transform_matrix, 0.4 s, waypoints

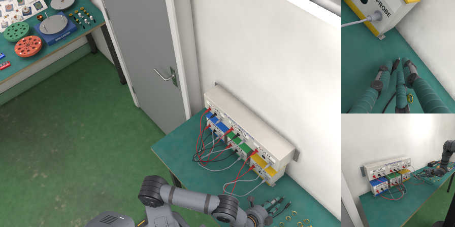R -48 -531 841, 8 -88 -47, 4 -47 88, 25. Base. Camera -430 100 2564, 53 -27 -80, -60 -79 -14
matrix: 0.996 0.041 0.085 -0.048 0.094 -0.467 -0.879 -0.531 0.003 0.884 -0.468 0.841; gripper: 0.025
base: 0.000 0.000 0.000

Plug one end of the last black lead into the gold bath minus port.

matrix: 0.994 0.053 0.090 -0.052 0.105 -0.472 -0.875 -0.556 -0.004 0.880 -0.475 0.826
